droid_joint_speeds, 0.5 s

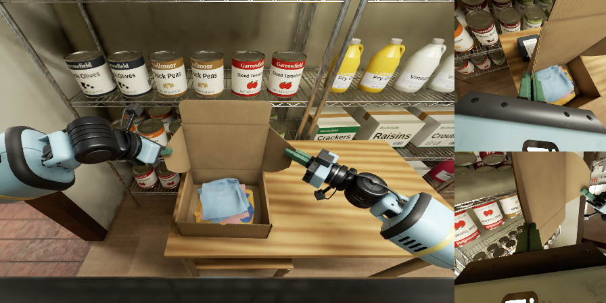R joints 28 56 -36 113 -38 9 94, 494 -192 1063, 67 74 1, -74 67 0, 3. L joints 74 57 -66 124 54 -62 37, 489 184 1072, 61 -36 -71, -51 -86 0, 2. Torso joints 510. Base. Head 0 44. Camera 105 0 1439, 72 0 -69, 0 -100 0

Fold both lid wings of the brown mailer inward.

[0.17, 0.00, -0.46, 0.35, 0.06, -1.07, -0.16, 1.00, -0.02, -0.17, 0.00, 0.11, -0.32, -0.36, 0.51, 1.00, 0.000, 0.000, 0.000, 0.000, 0.00, 0.00]
